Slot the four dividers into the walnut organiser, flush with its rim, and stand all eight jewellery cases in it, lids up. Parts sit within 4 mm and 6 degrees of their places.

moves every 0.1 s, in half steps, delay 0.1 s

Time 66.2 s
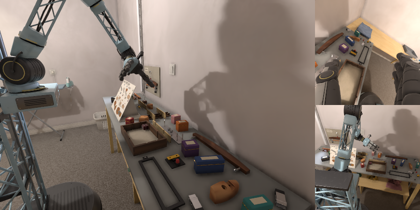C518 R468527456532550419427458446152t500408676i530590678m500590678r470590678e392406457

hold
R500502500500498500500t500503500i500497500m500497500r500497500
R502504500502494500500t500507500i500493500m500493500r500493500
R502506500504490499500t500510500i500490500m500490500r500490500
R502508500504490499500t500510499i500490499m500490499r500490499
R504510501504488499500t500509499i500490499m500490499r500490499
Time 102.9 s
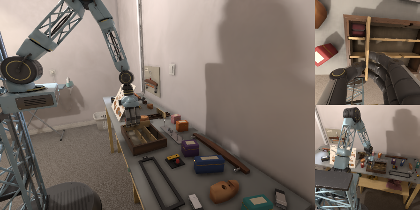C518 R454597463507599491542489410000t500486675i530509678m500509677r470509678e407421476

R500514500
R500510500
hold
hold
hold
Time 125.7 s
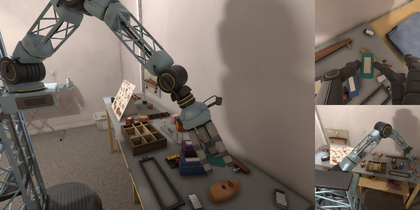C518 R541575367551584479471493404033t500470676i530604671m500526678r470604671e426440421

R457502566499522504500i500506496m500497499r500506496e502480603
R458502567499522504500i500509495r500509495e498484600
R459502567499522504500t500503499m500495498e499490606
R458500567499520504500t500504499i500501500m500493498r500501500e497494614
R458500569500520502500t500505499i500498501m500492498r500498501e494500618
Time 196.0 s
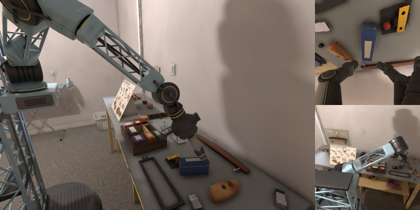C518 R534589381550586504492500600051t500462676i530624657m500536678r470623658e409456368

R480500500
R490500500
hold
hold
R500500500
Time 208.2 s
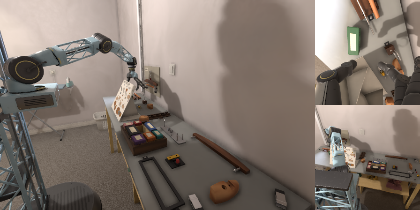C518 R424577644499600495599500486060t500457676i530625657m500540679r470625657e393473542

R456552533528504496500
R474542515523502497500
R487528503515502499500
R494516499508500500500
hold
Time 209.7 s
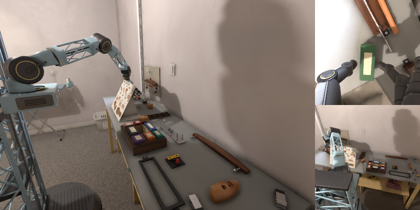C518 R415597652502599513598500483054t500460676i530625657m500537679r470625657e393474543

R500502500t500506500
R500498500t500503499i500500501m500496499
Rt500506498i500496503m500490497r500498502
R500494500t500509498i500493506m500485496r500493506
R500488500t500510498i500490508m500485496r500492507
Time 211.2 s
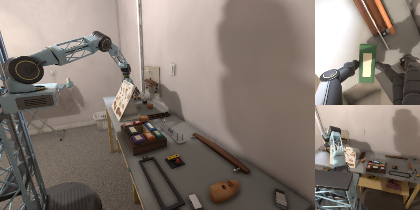C518 R415591652502599513598500483043t500465676i530604672m500531678r470608670e394470541

R517468498500508500500i500500499r500499500
R524458495500510500500t500504499i500501499r500500499
R525454491500512500500t500505499
R528452486500514500500i500498501r500497501
R533448479500518500500i500497501m500492498r500495503
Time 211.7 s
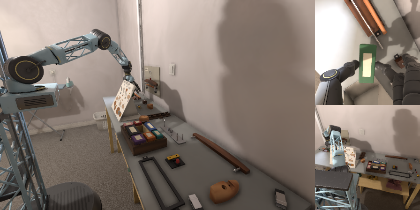C518 R420582651503599513597500474043t500465676i530602673m500531678r470604672e394464538

R544442459498524500500
R553438438498532500500i500497501r500496502
R562442414498536502500e519432441
R566454396498538502500e521432433
R568468388498540502500e517436434
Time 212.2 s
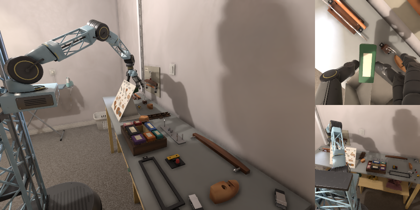C518 R434567635506599511586500449043t500465676i530598675m500531678r470598675e397448525

R565480385498540502500e512442437
R563488381498540502500e512448439
R566496379498540502500e511454441
R564500379498538502500e510462445
R562504381498538502500e510466447
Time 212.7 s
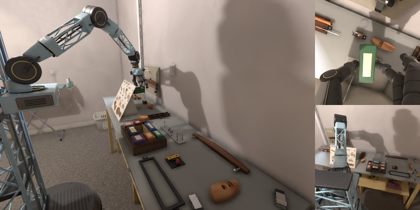C518 R452563603509599507561500421043t500465676i530598675m500531678r470598675e400434509

R560508378498538502500e511472449
R560508380498538502500e510474453
R558512378498540502500e510478455
R554512379500540502500e510482455
R552512376500540502500e510484455
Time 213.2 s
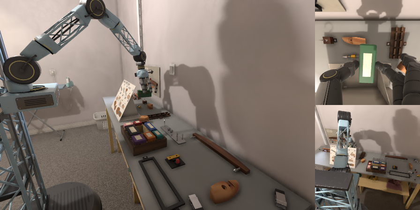C518 R468566570509600503528500404043t500465676i530598675m500531678r470598675e403427495

R549510374498542500500e510484457
R543512372498544502500
R537512371498544502500
R531508370500544502500
R521508367500546500500
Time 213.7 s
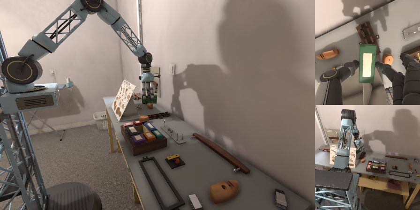C518 R480570536508600499488500401043t500465676i530598675m500531678r470598675e405423483

R510508365500546500500e498480454
R501506367500546502500e496480452
R489504366500546502500e492478455
R480504369500546502500e487476458
R472506369500546502500e487476458
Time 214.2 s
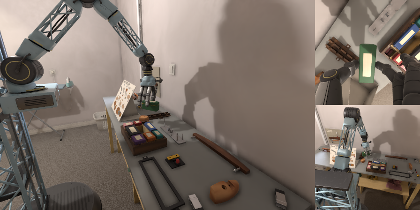C518 R481572500506600497447501415043t500465676i530598675m500531678r470598675e403417471

R468508370500544502500e487478458
R464510375500542502500e488482461
R467512384500538502500e492488461
R473514400500534502500e498494473
R480516416500528502500e505500489
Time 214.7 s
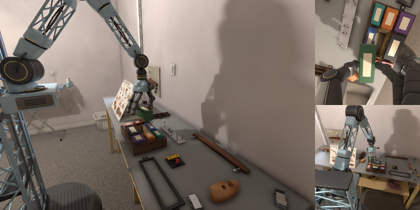C518 R472574466503600496418500442043t500465676i530598675m500531678r470598675e401413460

R490514436500522502500e507504495
R497512456498516500500
R500508473498508500500
R500504490500504500500
R501502496
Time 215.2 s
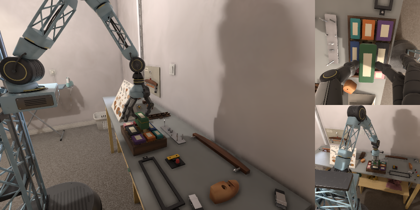C518 R470578453502600496410500456043t500465676i530598675m500531678r470598675e403414458

R500500498
hold
hold
hold
R503506503502500502500
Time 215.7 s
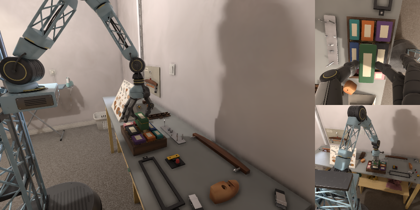C518 R470578453502600496410500456043t500465676i530598675m500531678r470598675e403414458

R505514503503500505500
R506522501
R504526501
R500526500
R500520500
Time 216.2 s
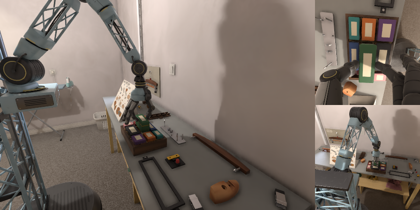C518 R471583454500600497410499456043t500465676i530598675m500531678r470598675e408418458

R501512496
R502506492
R501508496498500498500
R500512502495500497500
R496520509491500496500
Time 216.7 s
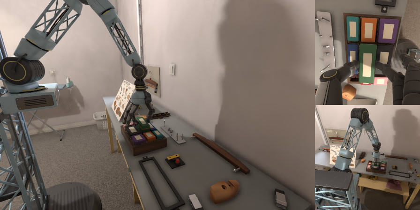C518 R472587452501600496410499456043t500465676i530598675m500531678r470598675e410420459

R495526511491500496500e507518559
R497524505493500496500e507518553
R500516502e505514534
R498508500
hold
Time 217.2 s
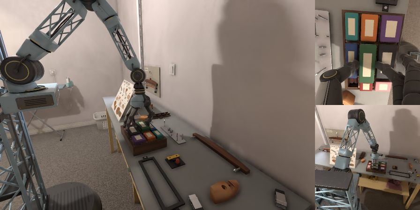C518 R471592454504599490410499456043t500465676i530598675m500531678r470598675e411423469

hold
R500500500t500504499m500494499
Rt500501500m500498500
R500498500t500499500m500501500
hold
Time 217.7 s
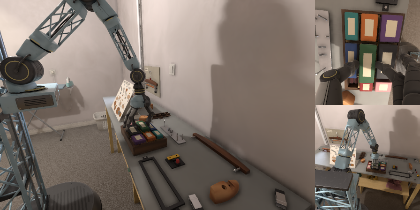C518 R471592454504599491410499456044t500465676i530598675m500532679r470598675e411423469

Rt500499500
Rt500497500i500508496m500503500r500508496
Ri500517490m500505500r500516491
R500496500i500519488m500504500r500516490
R500482500i500516489r500516489
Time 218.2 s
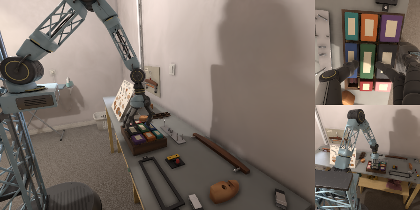C518 R471592454504599490410499456050t500462676i530609668m500535678r470609669e411423470

R500462500t500499500i500511492m500501500r500512491
R498438500t500495500i500507495m500504500r500508493
R498422500t500492500i500503497m500508500
R500416500t500490500m500510500r500503497
R500420500t500489500i500503497m500511500e449460491
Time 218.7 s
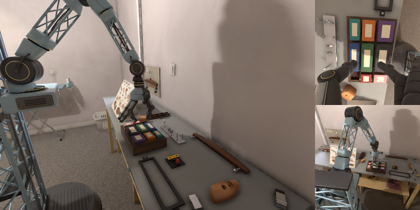C518 R471577454504599491410499456062t500457676i530622660m500542678r470620661e400413469

R500436500t500491500i500503497m500508500r500505496e459468489
R500456500r500505496e473480494
R502478500r500503497e488492499
Ri500503497e496498499
hold
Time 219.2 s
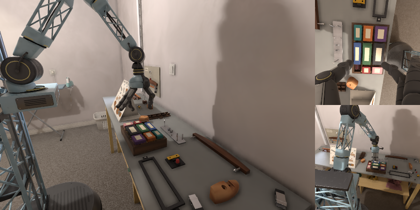C518 R471565454504599491410499456081t500447676i530620661m500551678r470623658e393408467

Ri500503497r500503497
Ri500503497
Ri500503497
Ri500507494
hold
Ri500507493
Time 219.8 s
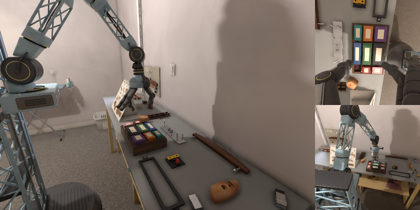C518 R471565454504599490410499456081t500447676i530622659m500551678r470622659e393408467

Ri500503497
Ri500502498
Ri500502498
Ri500504496
hold
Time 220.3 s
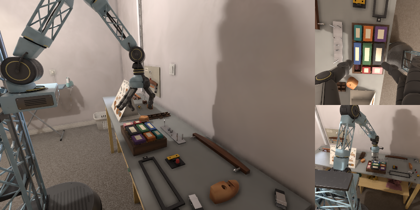C518 R471565454504599490410499456081t500447676i530622660m500551678r470622659e393408467

hold
hold
hold
hold
hold
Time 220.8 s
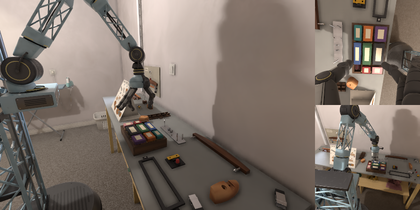C518 R471565454504599490410499456081t500447676i530622660m500551678r470622659e393408467

done
